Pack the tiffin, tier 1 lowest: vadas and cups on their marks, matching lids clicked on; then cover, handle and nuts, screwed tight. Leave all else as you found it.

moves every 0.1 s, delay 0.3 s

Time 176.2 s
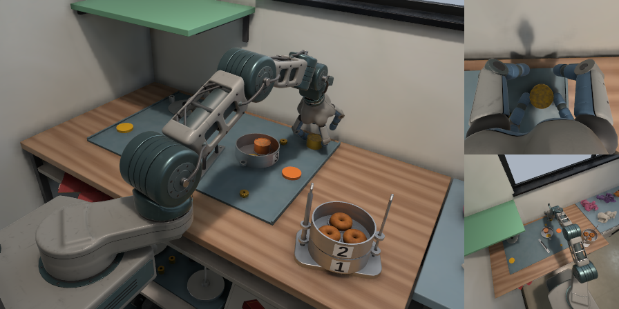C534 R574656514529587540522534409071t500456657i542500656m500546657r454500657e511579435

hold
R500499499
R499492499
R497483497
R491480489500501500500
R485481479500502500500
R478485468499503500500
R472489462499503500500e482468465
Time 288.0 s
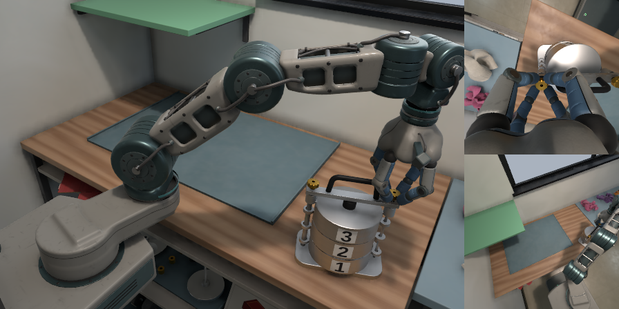C534 R583620392500600500449500586019t500481657i518500656m500519657r480500657e513564395

R500503499500500500500t500507497i488498494m499489495r512498494
Ri486498493m499487494r514498493
Rt500508496i486498493m499486493r515498493
Rt500507497i488498494m499488494r513498494
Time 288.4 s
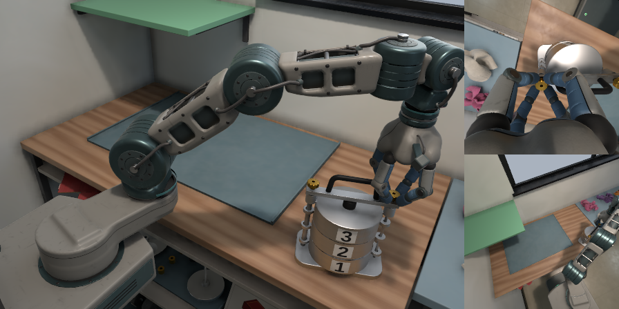C534 R583621392500600500449500586019t500481657i518500656m500519657r481500657e513565395

Rt500503499i495499498m500495498r505499498
Rt500499500i501500500m500501500r499500500
R500502500t500497500i503500500m500503500r497500500
Rt500495500i505500500m500505500r495500500
Rt500493500i507500500m500506500r494500500
Ri505500501r496500500
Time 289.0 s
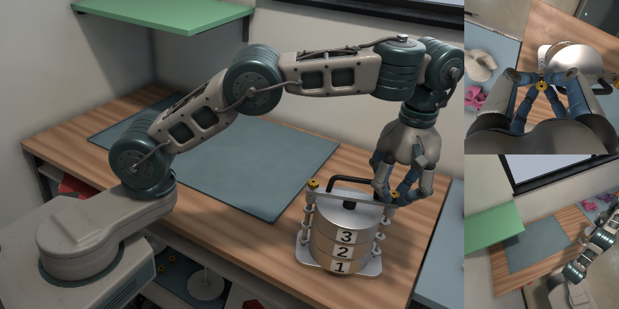C534 R583621392501600500449500586021t500481657i519500656m500520657r479500657e513565395

hold
R500499500m500501500
R500492500
R500484499i501500500
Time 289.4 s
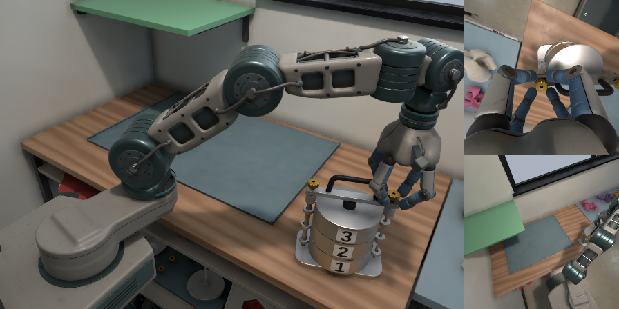C534 R583622392500600500449500586034t500474657i525500657m500526657r474500657e513566395

R500486498
hold
hold
hold
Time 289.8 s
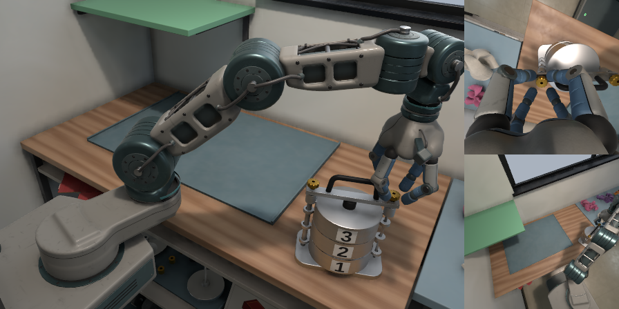C534 R583618392500600500449500586035t500473657i526500657m500527657r474500657e513563394

hold
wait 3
Re500499499
Re500499498
Re500500497
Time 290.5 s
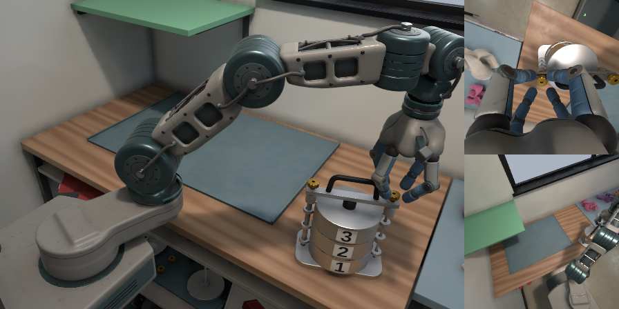C534 R583617392500600500449500586035t500473657i527500657m500527657r474500657e513561393

Re499500497
Re499499496
Re499499495
R500499500
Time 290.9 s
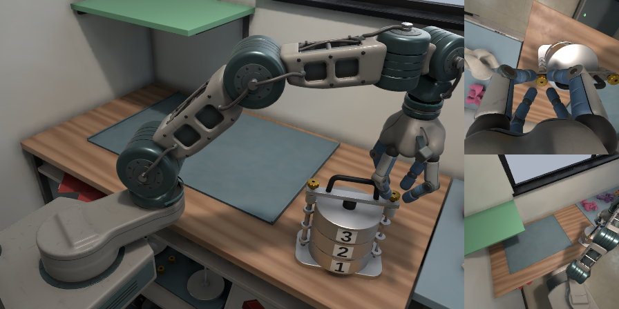C534 R583617392500600500449500586035t500473657i527500657m500527657r474500657e513561393

Re500499494
Re500499491
Re499500490
Re499500489
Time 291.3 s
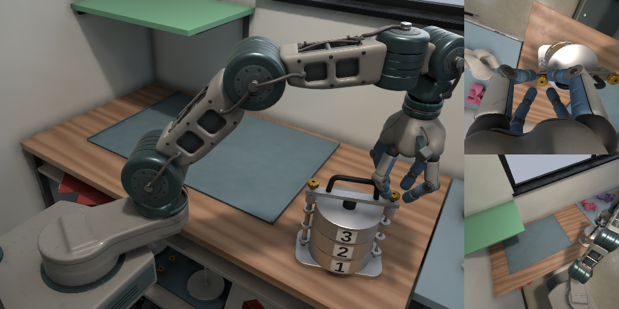C534 R583617392500600500449500586035t500473657i527500657m500527657r474500657e512561391

Re499501489
Re499504492
hold
Re500507500
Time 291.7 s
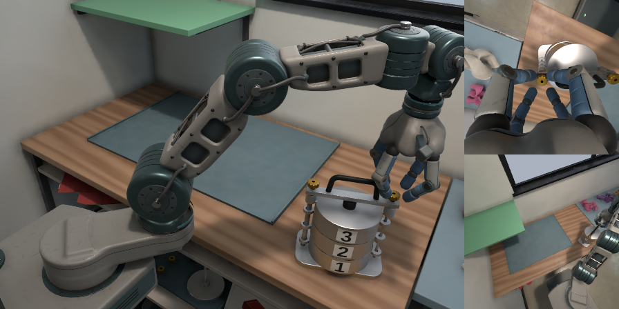C534 R583617392500600500449500586035t500473657i527500657m500527657r474500657e512561387

hold
Re503509500
R500500500
Re502508500
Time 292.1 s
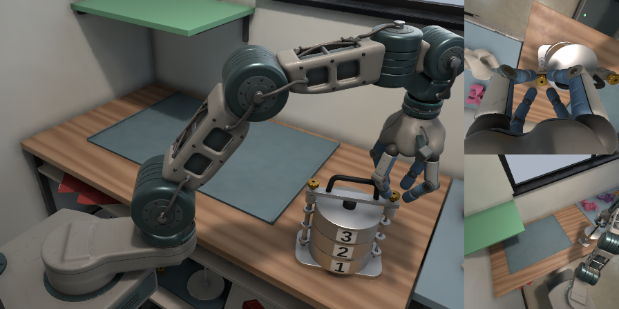C534 R583617392500600500449500586035t500473657i527500657m500527657r474500657e512563385

hold
hold
Re502504500
hold
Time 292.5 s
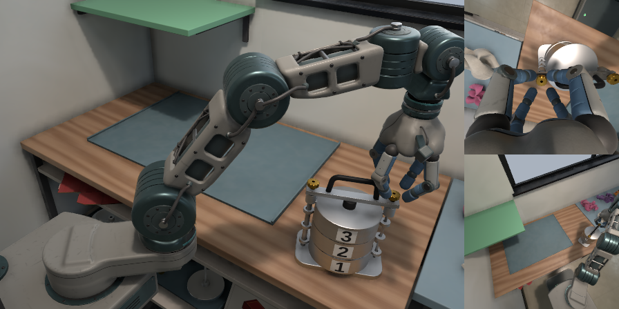C534 R583617392500600500449500586035t500473657i527500657m500527657r474500657e512566385

hold
hold
hold
Rt500501500i499500500m500498500r502500500
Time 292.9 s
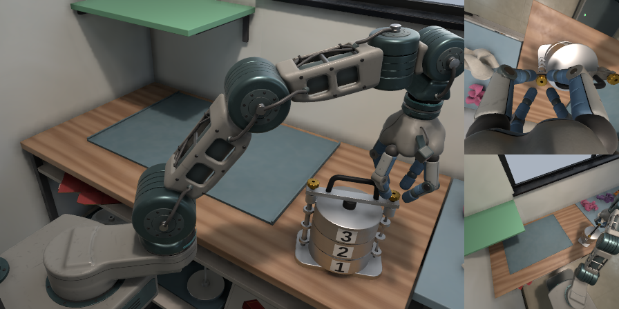C534 R583617392500600500449500586035t500473657i527500657m500527657r474500657e513568385

Rt500504500i496500500m500495500r504500500
Rr504500500
Rt500504500i496500500m500495500r504500500
Rt500504500i496500500m500495500r504500500
Rt500504500i496500500m500495500r504500500
Rt500504500i496500500m500495500r504500500
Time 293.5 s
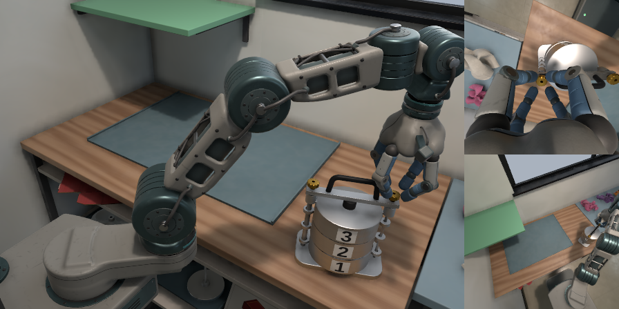C534 R583617392500600500449500586028t500476657i524500657m500523657r477500657e513568385

Rt500504500i496500500m500495500r505500500
Rt500504500i496500500m500495500r505500500
Rt500504500i496500500m500495500r505500500
Rt500504500i496500500m500495500r505500500
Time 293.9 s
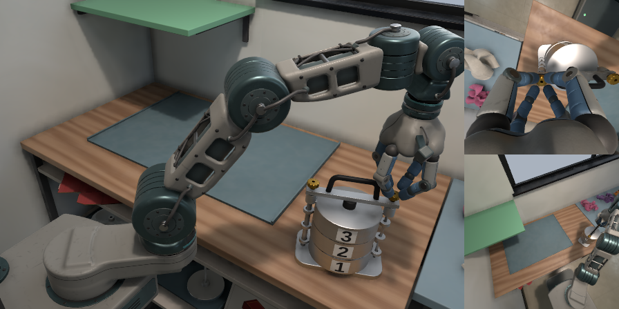C534 R583617392500600500449500586016t500482657i519500657m500517658r482500657e513568385

Rt500504500i496500500m500495500r505500500
Rt500504500i496500500m500495500r505500500
Rt500505500i495500500m500494499r506500499
Rt500505500i495500500m500495499r507500499
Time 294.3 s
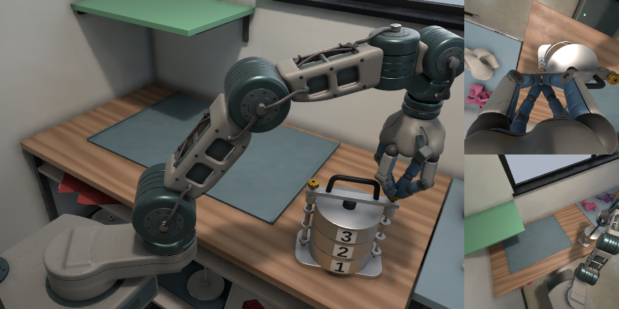C534 R583617392500600500449500586006t500487657i514500657m500511658r487500658e513568385

Rt500506500i494500500
Rt500503499i496500499m500495498r505500498
R501500501500500501500t500506496i491500495m500490495r510500495
R502499502t500507496i491500495
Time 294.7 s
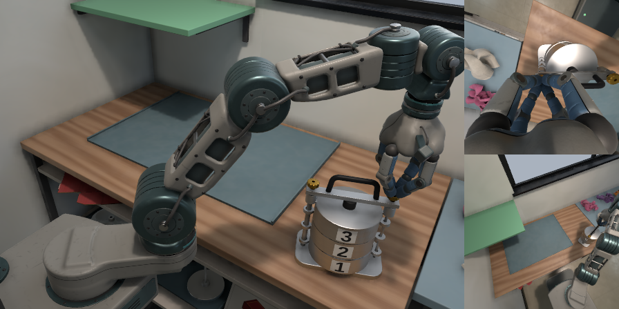C534 R583617392500600500449500586002t500489659i513500659m500510659r488500659e513568385

R502502502r510500495
R500507501
R500508500500516500500t500506497m500492495
R500508500500538501500m500492496r509500495
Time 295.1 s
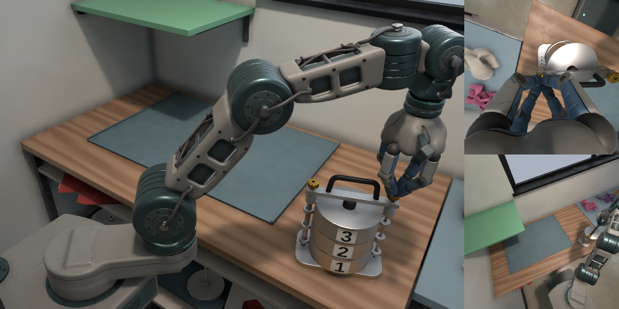C534 R584617392500600500449500586001t500490658i512500659m500510659r489500659e514569386

R501508500499551501500t500513493i482500490m500482490r520500489
R501507501499555501500t500523485i467500477m500466476r535500475
R501507501500556500500t500532477i456500462m500455461r546500460
R501507500500556500500m500455461
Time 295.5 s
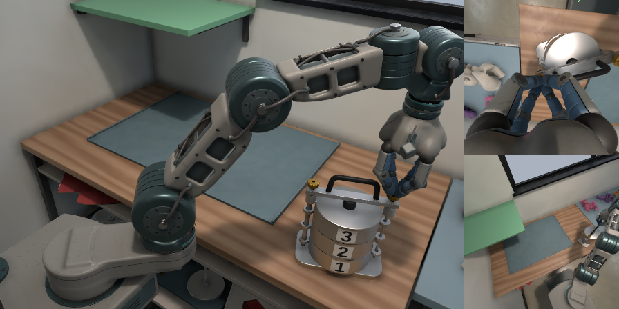C534 R584617392500600500482500598000t500490658i511500658m500509658r489500659e514568387

R500507500500556501500t500530478i457500463
R500507500500555501500
R500507500499555501500
R500507501499556501500
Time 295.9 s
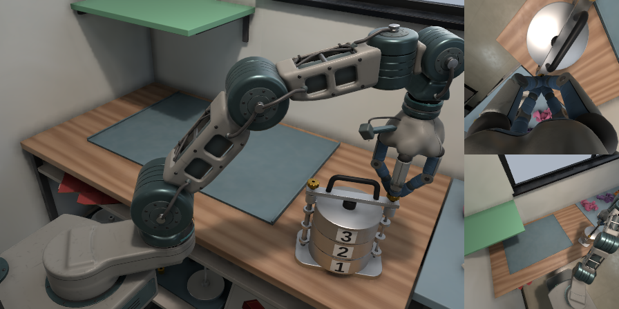C534 R584617392501600500559499581000t500492657i510500658m500508658r490500659e513569389

R500507501500556501500
R500506501500555501500t500526481i461500468m500460467r541500466
R500506501500555501500t500521486i468500477m500467476r534500475
R501506502500556501500t500515490i477500484m500475483r526500482
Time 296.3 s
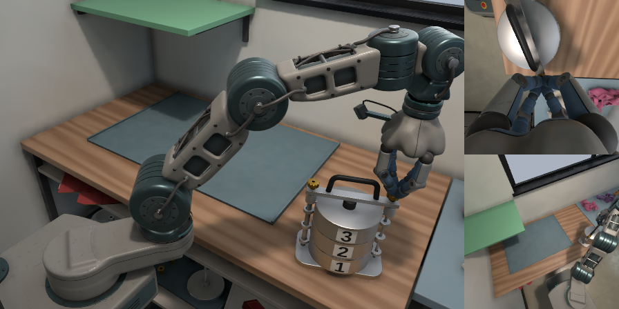C534 R584617392501600500599499513000t500492657i510500658m500508658r490500659e514570390

R501506502500556501500t500509495i485500491m500484491r517500490
R501506502500555501500t500503498i495500497m500493497r507500496
R501506501500555500500t500503498i496500497m500494497r507500496
R501507501500556500500t500503498r507500496
